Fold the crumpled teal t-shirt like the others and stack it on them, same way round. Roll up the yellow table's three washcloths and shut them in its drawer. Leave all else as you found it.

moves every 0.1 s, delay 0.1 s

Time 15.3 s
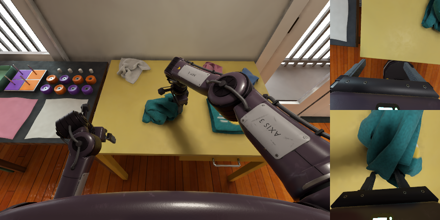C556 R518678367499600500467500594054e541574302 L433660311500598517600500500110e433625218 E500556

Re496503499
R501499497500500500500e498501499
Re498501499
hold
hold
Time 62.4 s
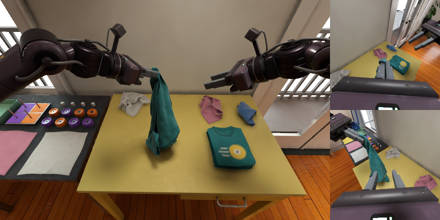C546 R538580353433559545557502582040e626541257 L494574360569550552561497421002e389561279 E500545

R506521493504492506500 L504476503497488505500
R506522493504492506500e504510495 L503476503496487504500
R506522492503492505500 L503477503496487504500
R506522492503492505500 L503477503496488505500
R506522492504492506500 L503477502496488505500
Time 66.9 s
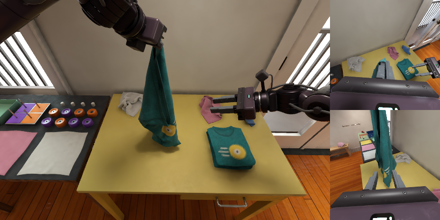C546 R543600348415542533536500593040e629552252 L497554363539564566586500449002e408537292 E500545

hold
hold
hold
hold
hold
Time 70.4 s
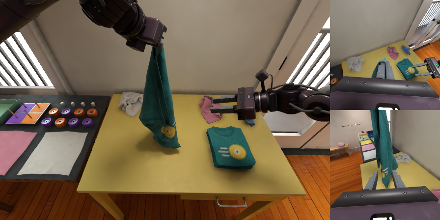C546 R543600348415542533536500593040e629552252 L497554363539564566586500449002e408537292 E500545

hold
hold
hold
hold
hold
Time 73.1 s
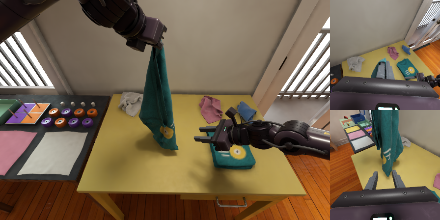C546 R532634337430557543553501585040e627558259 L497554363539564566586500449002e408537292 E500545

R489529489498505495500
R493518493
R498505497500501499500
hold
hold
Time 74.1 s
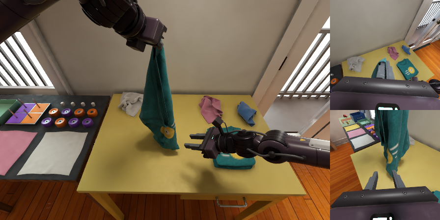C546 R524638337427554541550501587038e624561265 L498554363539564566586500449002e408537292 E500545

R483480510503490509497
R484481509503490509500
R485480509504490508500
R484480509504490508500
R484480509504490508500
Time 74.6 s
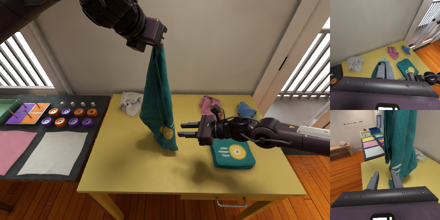C546 R515628343413539528532502595034e620561272 L498554363539564566586500449002e408537292 E500545

R484481509503490508500
R486481509503491508497
R491488504502495505500
hold
R500499498500500500500
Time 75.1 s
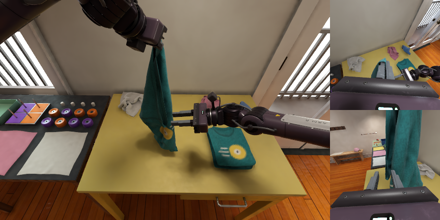C546 R508619348404526515515500599034e615564278 L498554363539564566586500449002e408537291 E500545

hold
hold
hold
R499500499
hold
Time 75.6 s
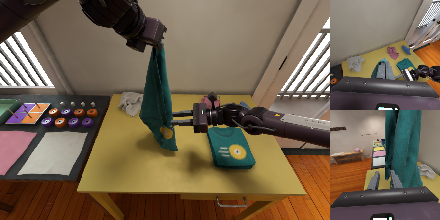C546 R508619348404526515515500599031e614564279 L498554363539564566586500449002e408537292 E500545

hold
hold
hold
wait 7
R497499497500506500500
R495500495500512500500
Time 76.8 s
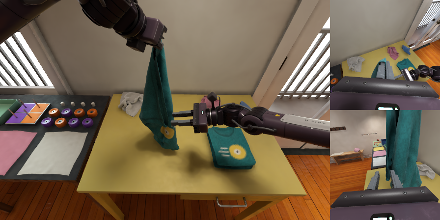C546 R508619348405526516517500599031e615564278 L498554363539564566586500449002e408537291 E500545

R494500493500513500500
R494499493501513500500e504500495
R494500494501514500500e503501496
R494500494500514500500
R494500494500513500500
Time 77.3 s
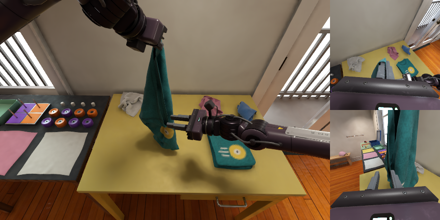C546 R505620345412526540541500591031e618566274 L498554363539564566586500449002e408537292 E500545

R494499494500512500500
R493500498500508500500
R491501503
R490501505
R490501506
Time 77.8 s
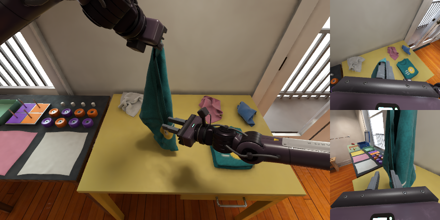C546 R501620345419526552554500584031e616568276 L498554363539564566586500449002e408537292 E500545

R490501505
R491501505
R491501505
R491500504500499500500
R492501502500494500500
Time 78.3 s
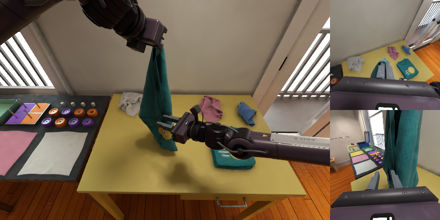C546 R496621349419526552554500584031e612570280 L498554363539564566586500449002e408537292 E500545

R493501500500489500500
R494501500500487499500e492494510
R495500500500486500500e490495511
R494500499500486500500e489497511
R495500499501488500500
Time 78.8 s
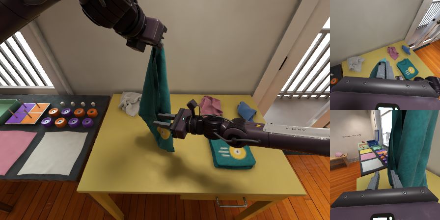C546 R493622350409526533534500594031e609568284 L498554363539564566586500449002e408537292 E500545

R497500498501492500500
hold
hold
hold
hold
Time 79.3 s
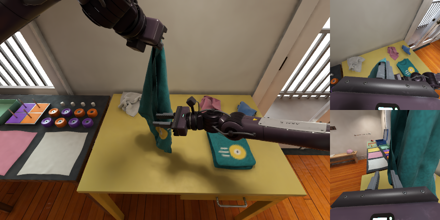C546 R492622349406526524525500597031e607567285 L498554363539564566586500449002e408537291 E500545

hold
hold
hold
R499499499
hold
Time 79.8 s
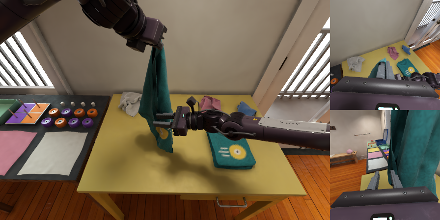C546 R492622349407526525525500597031e607567285 L498554363539564566586500449002e408537291 E500545

hold
hold
hold
hold
hold
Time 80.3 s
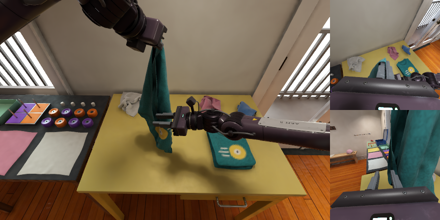C546 R492622349407526525525500597031e607567286 L498554363539564566586500449002e408537292 E500545

hold
R500500499
R500504498
R500508497
R501510498
R501510498
R500509498
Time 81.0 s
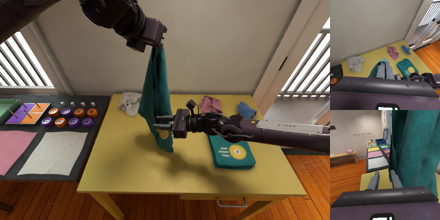C546 R492626349407526525525500597031e606570286 L498554363539564566586500449002e408537292 E500545

R500509498
R500505498
R500501498
hold
hold
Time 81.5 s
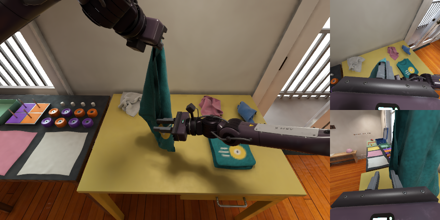C546 R492629349406526525525500597031e606571286 L498554363539564566586500449002e408537292 E500545

hold
hold
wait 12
R500496495
R500493492
R499492494
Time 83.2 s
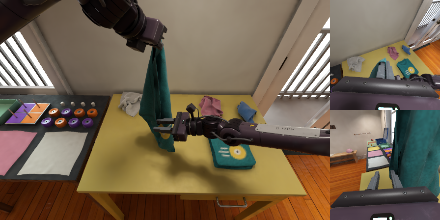C546 R492628347407526525525500597031e606571285 L498554363539564566586500449002e408537291 E500545

R498492497
R498491498
R498491498
R498492498
R498493498e498495503
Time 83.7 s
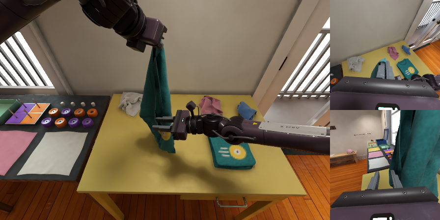C546 R491624346406526525525500597031e608569285 L498554363539564566586500449002e408537292 E500545

R499495499
hold
hold
hold
hold
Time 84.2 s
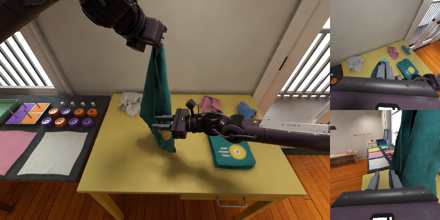C546 R491622347407526525525500597031e608567285 L498554363539564566586500449002e408537292 E500545

hold
hold
hold
hold
hold
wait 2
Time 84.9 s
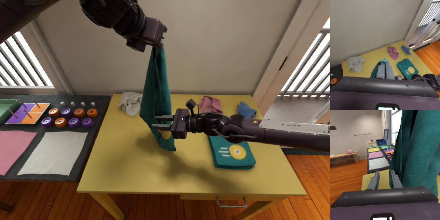C546 R491622347407526525525500597031e608567285 L498554363539564566586500449002e408537292 E500545

hold
hold
hold
hold
hold
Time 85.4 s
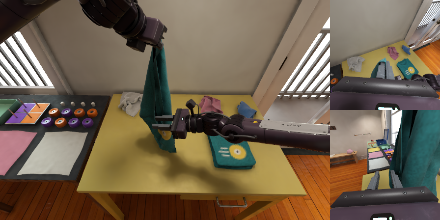C546 R491622347407526525525500597031e608567285 L498554363539564566586500449002e408537292 E500545

hold
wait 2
R499502500500505500500
R499505501500510500500
R499506501500512500500
R499505502500512500500
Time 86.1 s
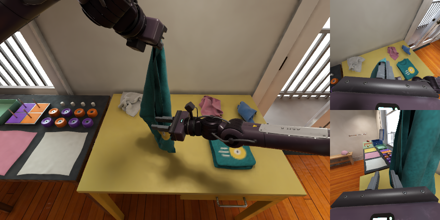C546 R491624347410526535537500593031e608570284 L498554363539564566586500449002e408537292 E500545

R499505502500511500500
R498505502500511500500
R499506501500512500500
R499504501500511500500
R499499501500506500500
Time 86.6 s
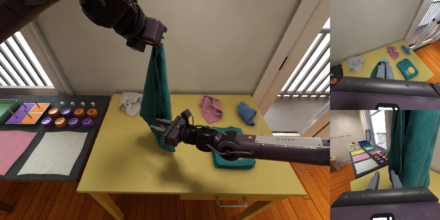C546 R490627349420526554556500583031e608575283 L498554363539564566586500449002e408537292 E500545

R499494500e497495504
R499491501e499493503
R499491501
R500491501
R500491501
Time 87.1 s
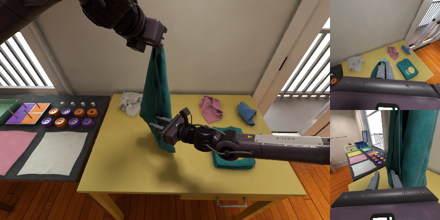C546 R490624350421526555557500582031e608573284 L498554363539564566586500449002e408537292 E500545

R500494500
hold
hold
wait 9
R499500499500506500500
R498500500500511500500
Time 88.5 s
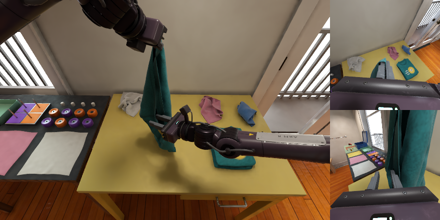C546 R490623351423526558560500580031e608573284 L498554363539564566586500449002e408537292 E500545

R498500499500512500500
R498500500500512499500
R499500500500513500500
R499499500500512500494e490507506
R500500500500507500500
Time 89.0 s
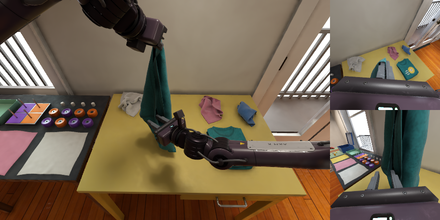C546 R489623351438527574577500564031e604578286 L498554363539564566586500449002e408537292 E500545

R501499501501502500488
R503499501
R503499500500500500481
R502499500
R502499500500500500496
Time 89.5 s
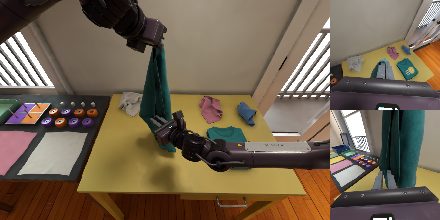C546 R490623352439526575578500563012e604578286 L498554363539564566586500449002e408537292 E500545

R502499501
R502499501500500500495
R502499501
R502499501
hold
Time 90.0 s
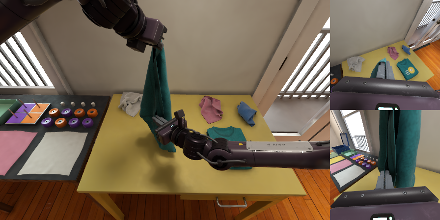C546 R491623353439526575578500563002e604577285 L498554363539564566586500449002e408537292 E500545

hold
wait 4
R507491498499496498500 L495500497499504501500e494499496
R513482497497493496500 L491501496498509501500e488497491
R516478497496492495500 L490500495498510501500e487500491
R515479497496492494500 L489500495499510502500
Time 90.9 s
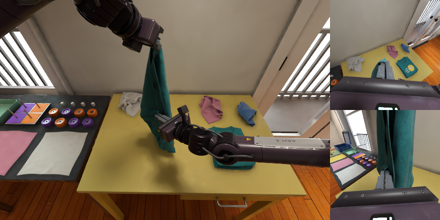C546 R494619353436530571575499567002e609572283 L496555363542566562582500443002e405536289 E500545

R515479497496491495500 L489501496499510502500
R516479498496491495500 L489502496498510502500
R516479498496492495500e509478491 L490501496498510502500
R516479497496492494500 L490501495498510502500
R516479497496492494500 L489502495498509502500e495497495
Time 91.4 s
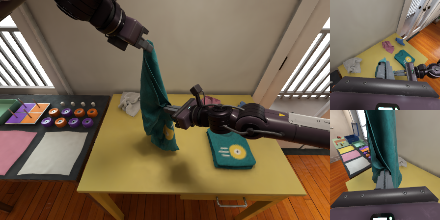C546 R503608352430541558563498578002e617560276 L490555361551569551570501429002e400538286 E500545

R515479497496492495500 L489501495498509501500e495494494
R515479497496492495500 L489500495498510501500e497495496
R516479497496491495500 L488501496498510502500e499497498
R516479498496491495500 L489502496498510502500e501498500
R516479498496492495500 L490502496498510502500e501494498
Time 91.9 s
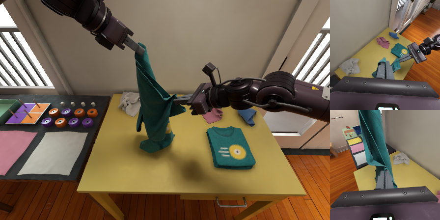C546 R513595351426553541548499588002e621550271 L483557359557573537554500416002e397536283 E500545

R513480499497492494500 L490502495499509503500e501489496
R510480499498492493500 L490500495499509503500e503487497
R508479499498493492500 L491500495499509503500e504487498
R508480500498493492500 L491501495499509503500e506489500
R509480501498493493500 L491502495499509503500e507489500
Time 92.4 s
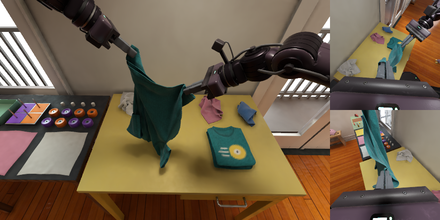C546 R519586351428563529536498593002e619544272 L478558358559576526540500408002e397531281 E500545

R510480501498493493500 L491502496499509503500e507487499
R510480500498492492500 L491501496500509504500e508485498
R509480499499492492500 L491501495500509504500e510484499
R509480499498493493500 L491501495499509503500e511484499
R510480500498493493500 L491501495499509503500e512484499
